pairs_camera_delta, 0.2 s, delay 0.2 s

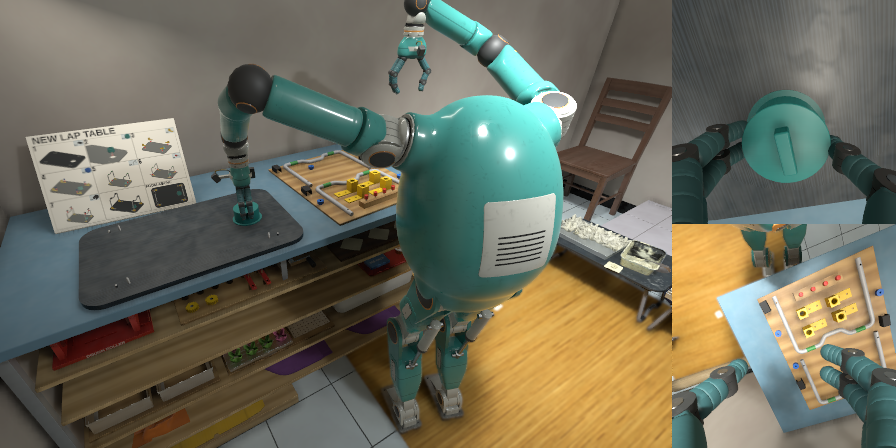R 235 -443 1161, 1 84 54, -97 14 -20, 69, tips 0 -44 145, 12 43 147, -12 43 147. L -284 -50 1131, 1 85 53, -29 -50 81, 70, tips 0 46 145, 12 -40 147, -12 -41 147. Base. Camera 1466, -1 -84 -54

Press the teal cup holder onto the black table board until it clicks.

R: position x=+1 y=+0 z=+0 rotation rx=+0.0 ry=+0.0 rz=+0.0 grip=+1 thumb thumb_x=+0 thumb_y=+0 thumb_z=+0 index index_x=+0 index_y=+0 index_z=+0 middle middle_x=+0 middle_y=+0 middle_z=+0 | L: position x=+0 y=-5 z=-3 rotation rx=+0.1 ry=-0.1 rz=+0.1 grip=+3 thumb thumb_x=+0 thumb_y=+2 thumb_z=+0 index index_x=+0 index_y=-2 index_z=+0 middle middle_x=+0 middle_y=-2 middle_z=+0 | base forward=+0 left=+0 turn_left=+0.0
